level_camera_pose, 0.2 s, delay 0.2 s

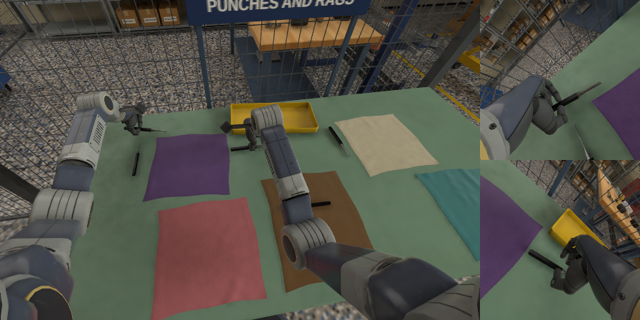R 36 569 517, 1 100 -1, -15 1 99, 14, tips 18 26 107, 17 67 108, 6 43 74, -10 40 66, -22 39 59. L -382 576 589, 0 100 0, 6 0 -100, 2, tips 17 -33 107, 18 -57 108, 6 -44 64, -10 -42 57, -22 -41 52. Base. Head 0 52. Camera 1453, 0 79 61, 100 0 0
R509642379501600499485501599014t500500500i500500500m500500500r500500500l500500500 L404644397500600500506500400002t500500500i500500500m500500500r500500500l500500500 B500500500 E500500

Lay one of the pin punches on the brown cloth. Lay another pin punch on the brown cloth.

R509643379500600500485500599014t500499501l500500499 L404644397500600500506500400000t500496498i501505498l501501501
